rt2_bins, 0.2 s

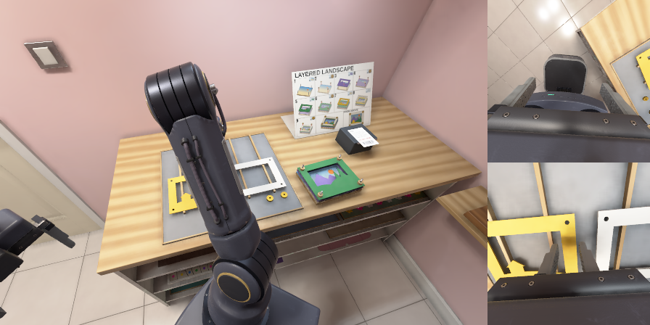R 328 -495 56, 0 0 -100, -76 -66 0, 34. L 377 -12 291, 0 0 -100, 0 -100 0, 110. Base. Head -64 48. Camera 6 -73 692, 29 -61 -74, -90 -43 0

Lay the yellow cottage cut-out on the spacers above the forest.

0 128 128 119 128 128 128 177 128 128 128 128 128 128 0 128 128 128 128 128
